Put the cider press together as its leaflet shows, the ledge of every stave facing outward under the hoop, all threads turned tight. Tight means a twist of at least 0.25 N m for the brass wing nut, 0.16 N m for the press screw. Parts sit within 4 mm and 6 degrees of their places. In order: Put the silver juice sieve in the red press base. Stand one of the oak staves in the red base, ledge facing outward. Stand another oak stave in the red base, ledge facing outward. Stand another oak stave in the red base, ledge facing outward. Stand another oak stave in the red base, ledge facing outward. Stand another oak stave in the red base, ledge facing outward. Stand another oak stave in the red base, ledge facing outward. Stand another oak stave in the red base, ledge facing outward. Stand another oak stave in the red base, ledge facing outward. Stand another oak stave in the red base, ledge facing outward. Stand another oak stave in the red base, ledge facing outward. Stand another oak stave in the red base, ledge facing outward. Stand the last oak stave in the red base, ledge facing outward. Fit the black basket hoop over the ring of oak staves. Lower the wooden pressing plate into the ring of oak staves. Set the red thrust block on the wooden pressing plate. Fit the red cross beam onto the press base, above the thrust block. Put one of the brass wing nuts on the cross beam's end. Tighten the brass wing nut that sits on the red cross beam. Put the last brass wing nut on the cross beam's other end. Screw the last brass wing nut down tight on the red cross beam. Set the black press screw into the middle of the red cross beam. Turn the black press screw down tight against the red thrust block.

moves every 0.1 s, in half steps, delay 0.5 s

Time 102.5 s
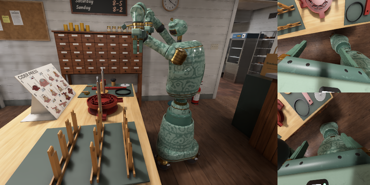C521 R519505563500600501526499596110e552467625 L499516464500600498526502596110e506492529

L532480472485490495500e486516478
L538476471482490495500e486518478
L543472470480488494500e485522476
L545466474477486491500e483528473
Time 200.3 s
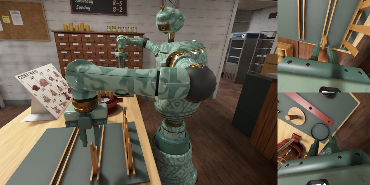C521 R464556546500600500559500581034e516503597 L464579336500600500598500518026e536523331

L500500500500500500500
hold
hold
hold
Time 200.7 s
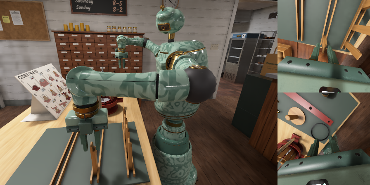C521 R464556546500600500559500581034e516503597 L464581336500600500598500518026e536524331

L501466502
L499432506500504500500
L493418526500524500500
Re502500499 L481420552500546500500e469470508
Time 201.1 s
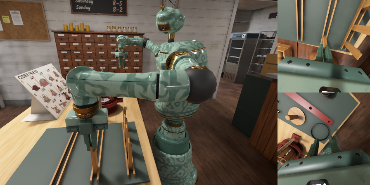C521 R464556546500600500559500581034e516503597 L464581336500600500598500518006e536524331

L469438582499566498500
L462458603500582500500
L459482614500588500500
L459494617500588500500
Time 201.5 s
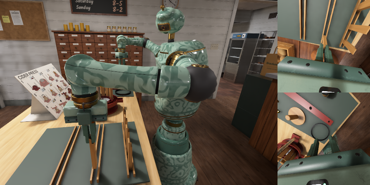C521 R464556546500600500559500581034e516503597 L462567340499600501600501506006e535522331

L457498618503586501500
L458500620503586501500
L458500620501586502500
L457500618501586502500
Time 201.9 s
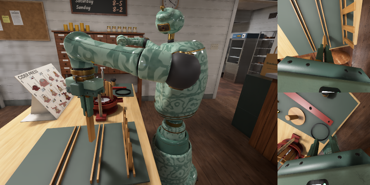C521 R464556546500600500559500581034e516503596 L454559362500600499585500447006e523514336

L457500618503586501500
L457502618503586501500
L456500621503588501500
L456500621501588502500
